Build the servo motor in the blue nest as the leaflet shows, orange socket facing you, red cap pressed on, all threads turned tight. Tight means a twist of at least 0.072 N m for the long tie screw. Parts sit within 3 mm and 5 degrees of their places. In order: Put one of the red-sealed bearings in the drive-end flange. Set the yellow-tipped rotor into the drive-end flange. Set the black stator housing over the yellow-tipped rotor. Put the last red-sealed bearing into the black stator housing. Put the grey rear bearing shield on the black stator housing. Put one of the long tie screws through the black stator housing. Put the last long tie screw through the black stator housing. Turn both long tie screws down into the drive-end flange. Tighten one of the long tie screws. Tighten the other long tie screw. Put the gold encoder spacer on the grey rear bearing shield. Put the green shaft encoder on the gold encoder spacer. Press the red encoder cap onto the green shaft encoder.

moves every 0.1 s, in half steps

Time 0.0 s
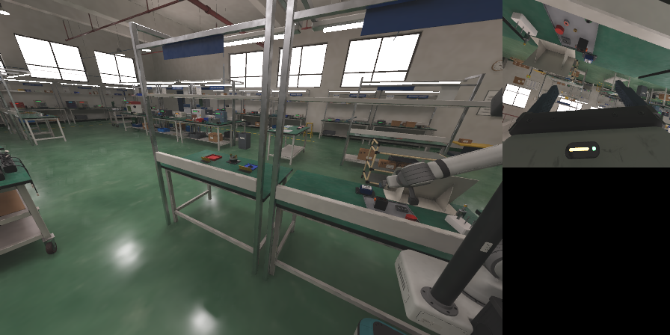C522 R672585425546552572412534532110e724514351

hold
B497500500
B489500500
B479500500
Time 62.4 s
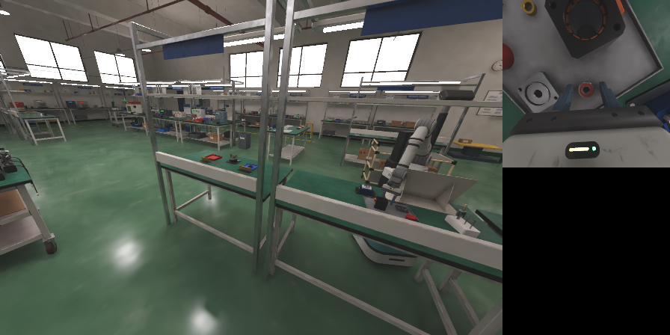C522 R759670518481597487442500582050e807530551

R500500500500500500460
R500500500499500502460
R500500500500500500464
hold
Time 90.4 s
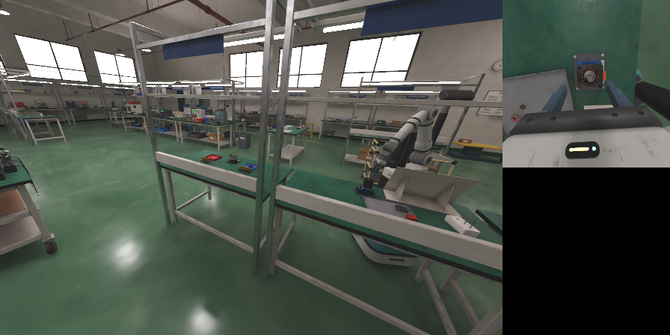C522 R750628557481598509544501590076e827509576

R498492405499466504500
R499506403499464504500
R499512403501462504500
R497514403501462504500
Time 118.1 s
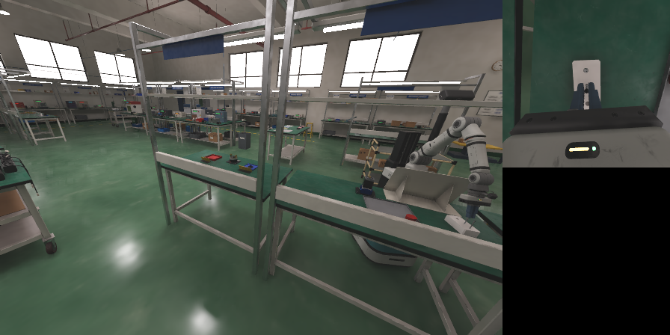C522 R830650453494597476403500525008e850523529

R499450502
R495430509500502500500
R484422518502506501500
R461434544502514501500
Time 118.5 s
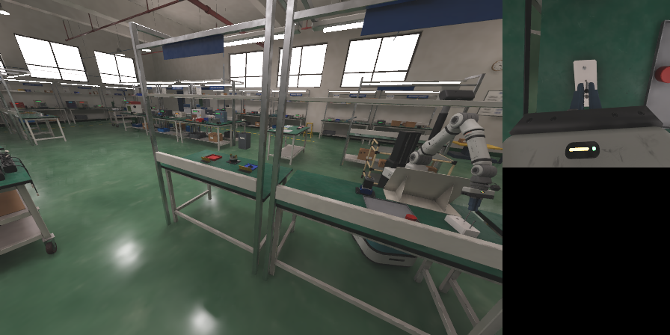C522 R830639455494597476404500526008e851517537

R441454567501520498500
R431466581501524498500
R428468582502524501500
R428468582502524501500
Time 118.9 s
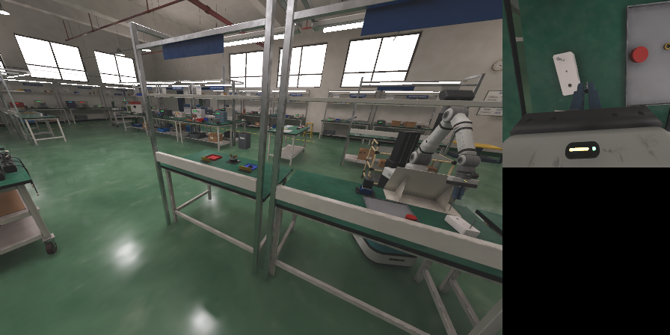C522 R815628471490597478409501542008e849510550

R428470582502524501500
R428470582502524501500
R430472583502524501500
R428472582502526501500
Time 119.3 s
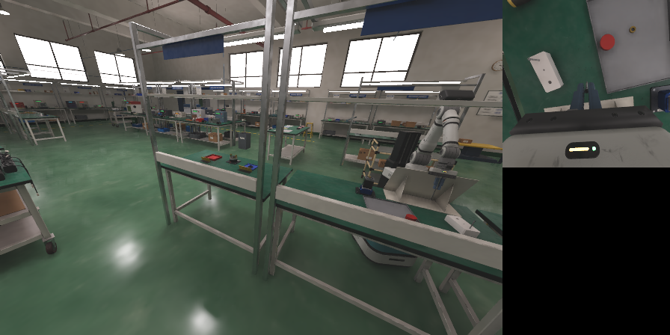C522 R800621489487597481418501558008e848506562

R428474584502526501500
R428476582500524500500
R428478584500524500500
R426480584501526503500
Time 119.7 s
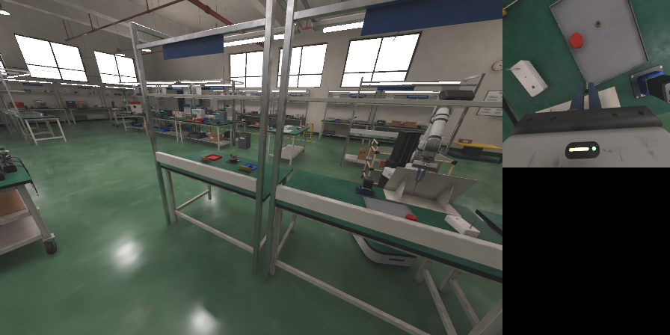C522 R784616507484597483430501572008e847504571

R426482584501526503500
R426484584502524501500
R426486584500524500500
R426492584499524502500
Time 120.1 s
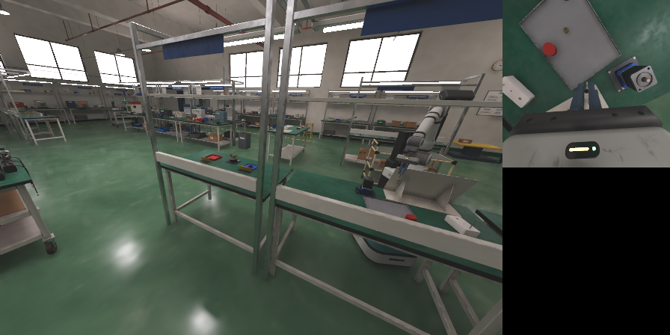C522 R768612525481597486445501583008e845504577

R425496585501524503500
R423498585502524501500
R424498583502524501500
R428498582502524501500
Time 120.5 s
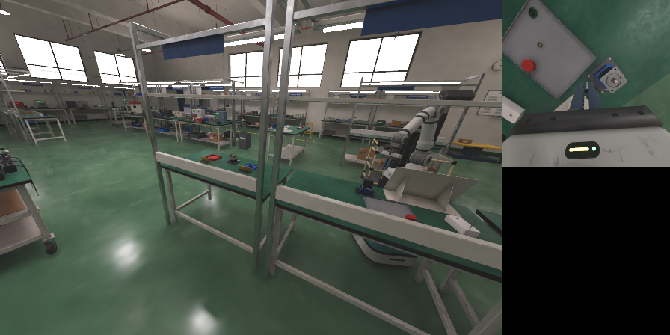C522 R754612541479597490458501591008e839505579

R434500576501522503500
R442502564499518502500
R455506549500516500500
R474510530502510501500
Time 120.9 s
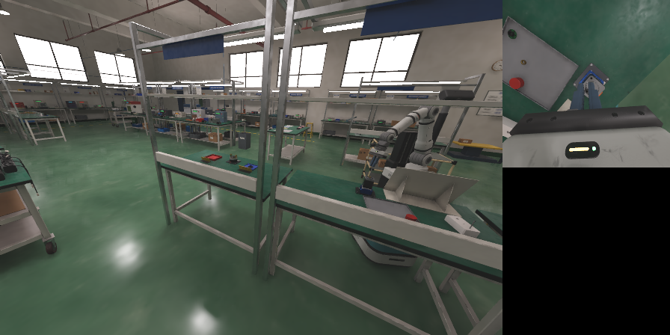C522 R740612558477597493474501597008e832507582

R488514513501506503500
hold
R500502500
hold
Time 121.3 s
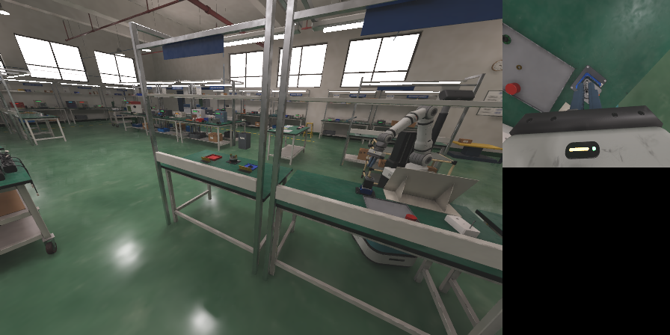C522 R739614559476597494477500597008e830507582

hold
hold
R500500500
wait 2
R498510499501500498500
R496524499501500496500
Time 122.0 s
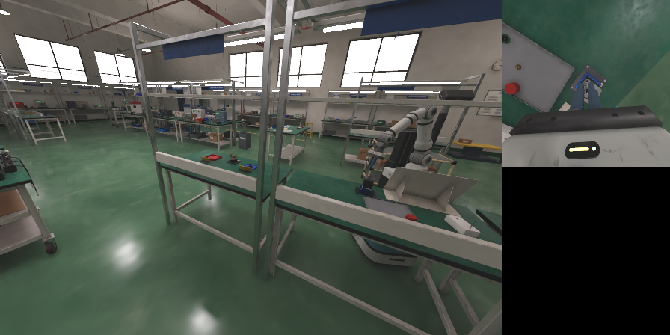C522 R739615559476597494477500597008e830508582

R496542499
R500554500
R500562500
R500566500
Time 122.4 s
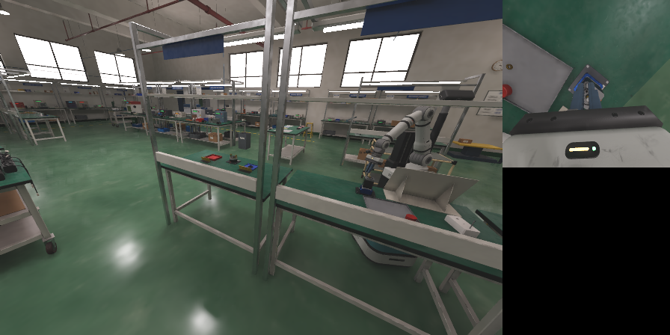C522 R738626559478597495477500597008e823511580

R500562500
R500552500
R500536500
R500522500
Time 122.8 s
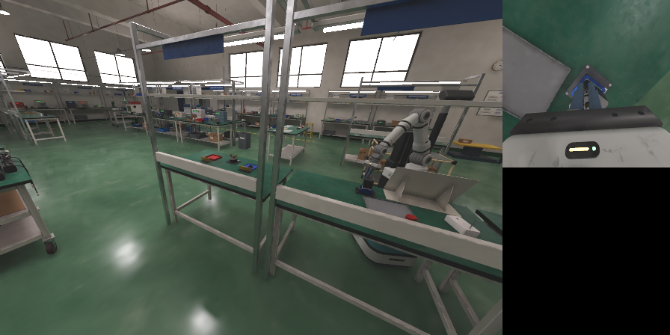C522 R738638559478597495477500597008e817514578

hold
R500502500
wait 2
R500500500500500500510
R500500500500500500506
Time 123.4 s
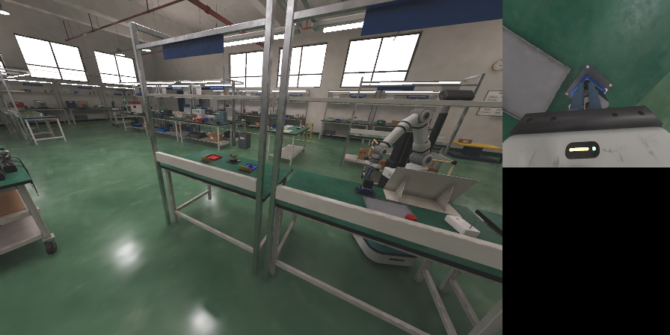C522 R738638559478597495477500597009e816515578

hold
hold
R501488498
R504466495500498500500
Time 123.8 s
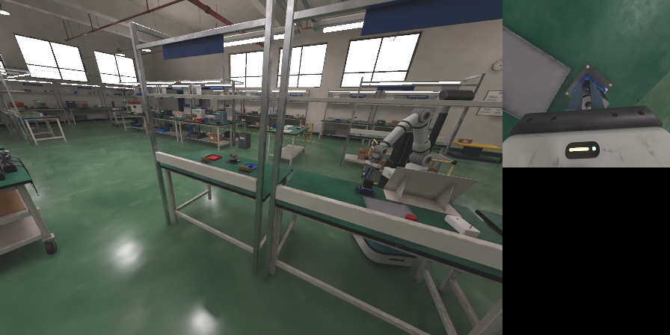C522 R738637559478597495476500597014e816514578

R520458475500492500500
R546468445500486500500
R561480425500480500500
R566486416500478500500
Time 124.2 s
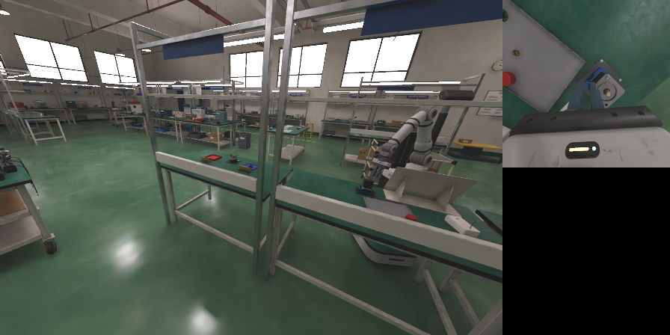C522 R748630547478597492465500594014e825510576

R568488417501476498500
R568490417501476498500
R568492417498478499500
R568492417498478499500
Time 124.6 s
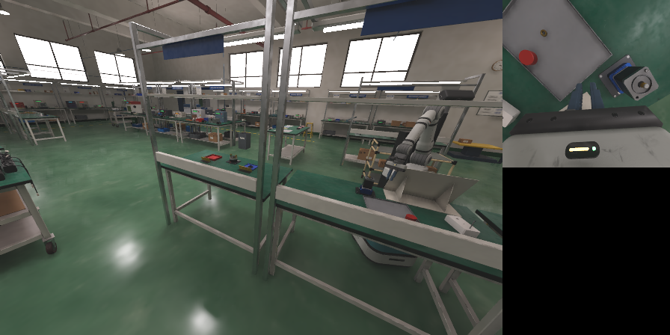C522 R763628528480597489450500587014e833508572

R568492417498476499500
R567492414498476499500
R569496415500476500500
R568498417500476500500
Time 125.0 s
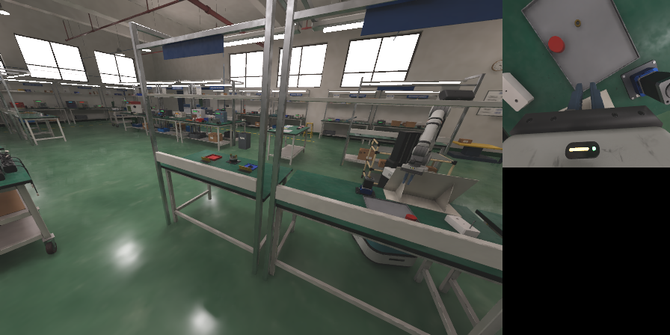C522 R776627512482597486437499578014e839507567

R568500417498478499500
R566500416498478499500
R567502414498476499500
R567504414498476499500
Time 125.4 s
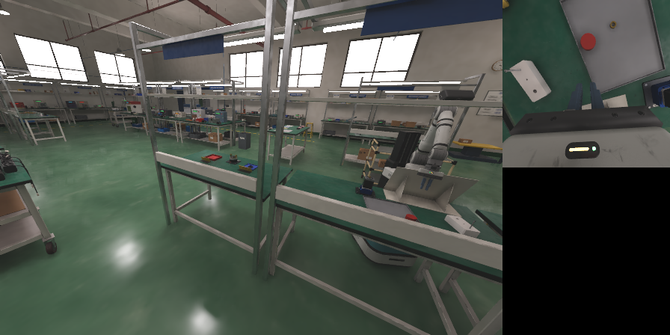C522 R792627492485597482423500564014e843508560

R568508417498476499500
R568512417498478499500
R566514416498478499511
R566518416498476499500
